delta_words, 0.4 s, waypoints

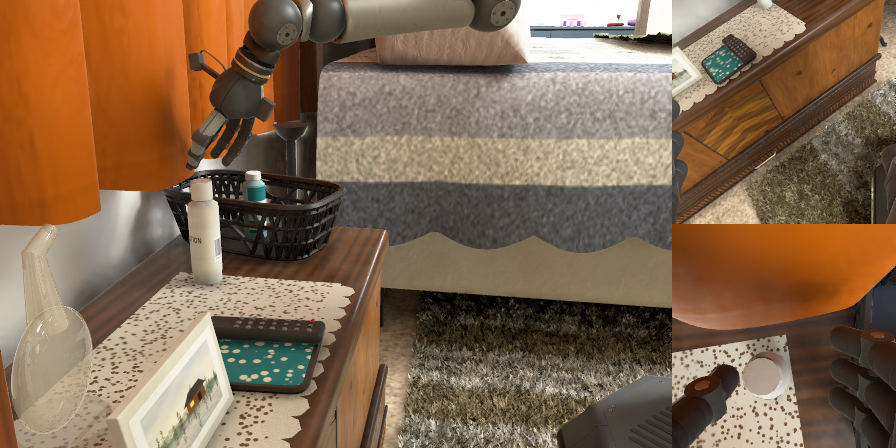R -205 206 1001, -51 85 15, 27 -1 96, 60, tips 0 -39 145, 23 37 146, 0 38 147, -23 37 146. L 391 160 620, -71 55 44, 67 35 66, 126, tips 0 76 145, 23 -74 147, 0 -74 147, -23 -74 147. Camera 414, 0 31 95, 100 0 0

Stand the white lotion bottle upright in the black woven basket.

R left 6 up 3 near 21 tipleft 1 open 1t500500500i500500500m500500500r500500500 L right 0 tipaway 0
